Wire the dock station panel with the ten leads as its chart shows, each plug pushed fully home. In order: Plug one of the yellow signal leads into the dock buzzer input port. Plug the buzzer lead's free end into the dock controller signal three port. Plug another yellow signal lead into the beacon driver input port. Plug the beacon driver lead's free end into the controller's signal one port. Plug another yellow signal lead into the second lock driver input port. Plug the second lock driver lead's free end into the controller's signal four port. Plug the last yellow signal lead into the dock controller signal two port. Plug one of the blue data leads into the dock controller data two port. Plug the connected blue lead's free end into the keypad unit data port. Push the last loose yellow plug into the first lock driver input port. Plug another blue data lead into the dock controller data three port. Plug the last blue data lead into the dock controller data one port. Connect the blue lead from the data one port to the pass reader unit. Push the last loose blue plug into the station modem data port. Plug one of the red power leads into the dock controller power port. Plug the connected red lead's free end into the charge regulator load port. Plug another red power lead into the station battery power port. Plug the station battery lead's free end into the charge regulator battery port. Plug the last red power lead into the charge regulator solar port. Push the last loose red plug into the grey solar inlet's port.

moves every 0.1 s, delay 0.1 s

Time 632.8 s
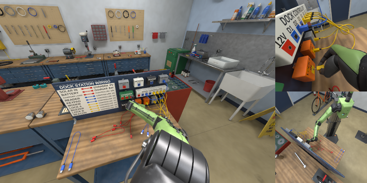C535 R505664416484569571597525498000t506538623i517558625m506545563r490543556e535616329 E440536

hold
hold
hold
R498500501
R497500500
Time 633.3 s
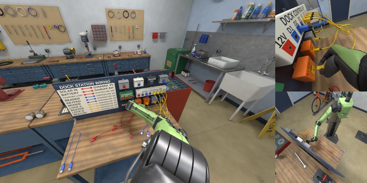C535 R505664416484569571597525498000t506538622i517558625m506545563r490543556e535616329 E440536

hold
R499500501
R499500502501500501500
R498500503
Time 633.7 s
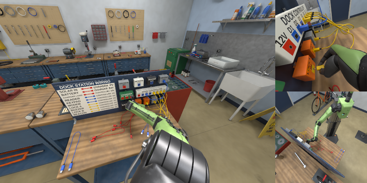C535 R504664416483569571597525498000t506538622i518558625m506545563r490543556e535616328 E440536

R498500503
hold
hold
hold
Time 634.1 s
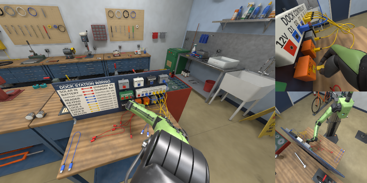C535 R504664416483568571596526498000t506538623i518558625m506545563r490543556e535616329 E440536

hold
R498500502
R497499503
R497499504
R497500505500500500500
R497500505
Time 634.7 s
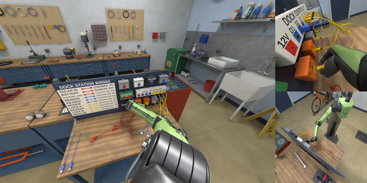C535 R504664417483568571596526498000t506538622i517558625m506545563r490543556e534616329 E440536

R497500504
R498500504500499501500
hold
hold
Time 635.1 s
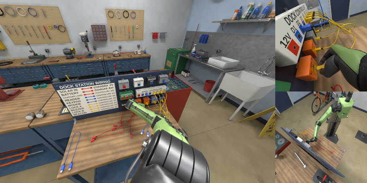C535 R504664418483569571596526498000t506538622i517558625m506545563r490543556e533616330 E440536

R498501502
R498501501
R498500501500500500500t510517494i502481491m500500502r500499502
Rt509501500i500497498m500498507r500497506
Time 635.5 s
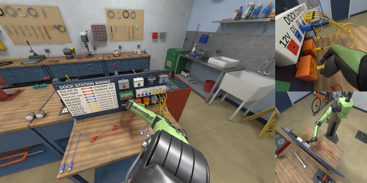C535 R504664418483569571596527498000t506538622i517558625m506545563r490543556e533616329 E440536

Rt508489502i498508500m500499507r500499507
R499500501t509488502i498509500m500499508r500499506
Rt506488501i498509500m500500505r500499506
Rt502495500i499504500r500499504
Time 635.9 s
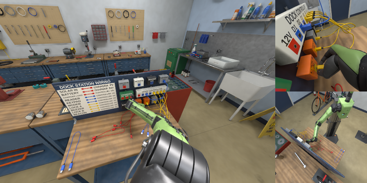C535 R503664418483569571596527498009t514530624i516565625m506544570r490541563e534616329 E440536

Rt500498500m500500502
Ri500499500
Rt499500500
Rr500500499
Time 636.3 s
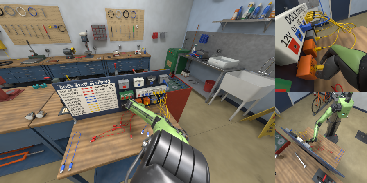C535 R503664418483569571596527498016t516525624i515569625m506544574r490540567e533616329 E440536

Rt500501500
hold
hold
hold
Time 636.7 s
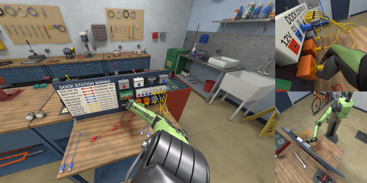C535 R503664418483569571596527498015t515526624i515568625m506544574r490540566e533616329 E440536

R501501498501497499500
R503501495502495499500
R504501494502494499500
R503501494502494499500
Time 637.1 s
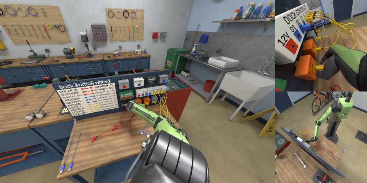C535 R504664416480568571597525503015t515526624i515568625m506544574r490540566e536616328 E440536

R502501494502494499500
R502501494502493499500t500502500i500497500
R503501494502493498500t501506499i501493499m500500499
R503501494501494499500t500502500i500497500m499500500
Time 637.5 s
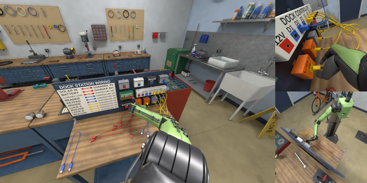C535 R505665414474566571596523513013t515527624i515567625m506544574r490540566e543615326 E440536

R502501496t500508498i501492498m500500499r500500499
R500500499500499500500t499498500i499501500m500500501r500500501
Rt499498501i499502501r500500501
Rt500499501i500500501
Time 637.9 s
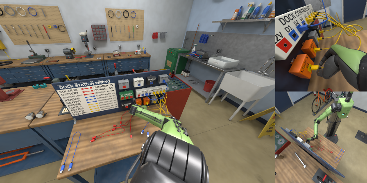C535 R506665413472565570596522518007t515531623i516562624m506543574r490540566e547614326 E440536

Rt500503501i500497501
Rt500505500i500495500
R500500499t500505500i500495500
Rt500505500i501494500
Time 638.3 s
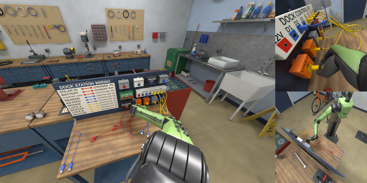C535 R506665413472565570596522518004t515533624i516560626m506544575r490540566e547614326 E440536

Rt500501500i500497500
Rt501508498i502491497m500500498r500500499
Rt501508497m500500497r500500497
Rt501510497i502491497m500500497
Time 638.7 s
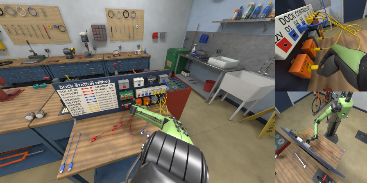C535 R506665412472565570596522517001t515534625i516556626m506544574r490540566e547614326 E440536

Rm500500497r500500497
Rr500501498
Ri501492497m500500498
Rt502508498i501490497r500500499
Rt502510497i501489496r500500499
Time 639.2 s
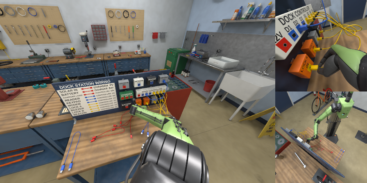C535 R506665412472565570596522517000t514537624i517555625m506544570r490541562e547614326 E440536

Rt502511497i502489496
Rt502512496i502488495
Rt502513496i502487495
Rt502514495i502486494
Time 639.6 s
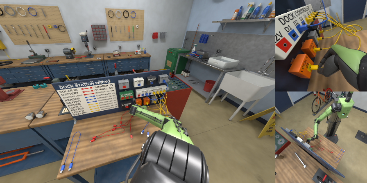C535 R506665412472565570596522517000t514537624i517555625m506544569r490541561e547614326 E440536

Rt503515495i503485494
Rt503516494i503484493m500500499
R500499501500501500500t503517494i503483493
R499499501500505501500t503518493i503482492r500500499
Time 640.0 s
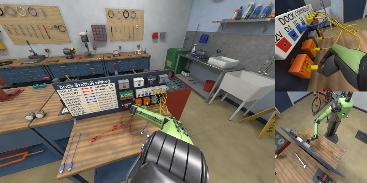C535 R506665412472565570596522517000t514538624i517554625m506544569r490541561e547614326 E440536

R498500501499509503500t504519493i504481492
R498500502498509502500t504520492i504480491m500500499
R498500503498507502500t504521491i504479490
R498500505499505502500t505522491i504477489
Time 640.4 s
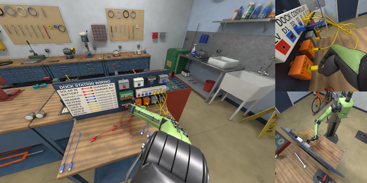C535 R506665413478566572597525507000t512538624i516554625m506544568r490541560e543615326 E440536

R498500506499504501500
R497500506500503501500t506523490i504475488m500500499r500501499
R497500507500502501500t507524490i504474487
R497500508500502501500t507525489i504473486
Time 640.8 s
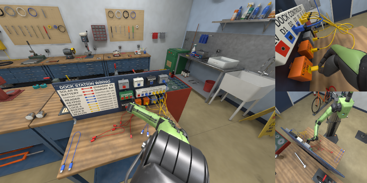C535 R505665414481567572596526500000t511540623i517554625m506544567r490541560e539616328 E440536

R496500509500502502500t508525488i505472485r500500499
R496500510t508526488i506471485m500500499
R497500511t509527487i506470484
R497500511t509527487i506468483
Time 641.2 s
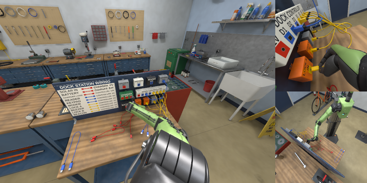C535 R505665415483567572596528497000t509541622i516555625m506544567r490542559e536617329 E440536

Rt510528486i507467482r500500499
Rt510529485i507466481m500501499
Rt510530485i508465480
Rt510531484i508464479
hold
R496500511500502501500t510533482i508462477m500500499r500501499
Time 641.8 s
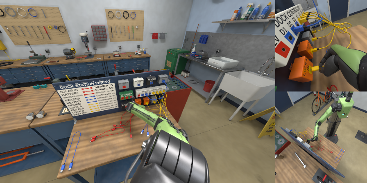C535 R505665415483567572596528497000t509542622i516555626m507545565r490542558e536617329 E440536

R495500511499508503500
R494501511499511504500t511534481i509460475m500500498
R495501511499507503500
R496501512500501502500
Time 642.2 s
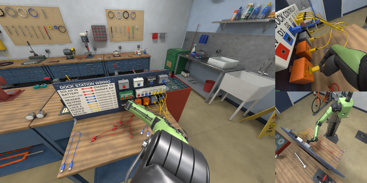C535 R504665415489568573594530486000t508544621i516556626m507545564r490543557e531617330 E440536

R496501512501498501500
R496501513501497501500
Rr500500499
Rm500500499
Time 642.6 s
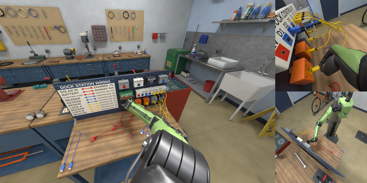C535 R504665416490569572594531484000t507546621i516557626m507545563r490543557e530617331 E440536

hold
hold
R496500512501499501500
hold
R497500511t512529483i509459475
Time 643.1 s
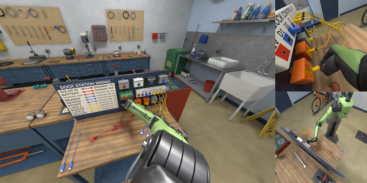C535 R504665416491569572594530483000t507546621i516557626m507545563r490543556e529617331 E440536

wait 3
R496500510
hold
R495499510
R495499511
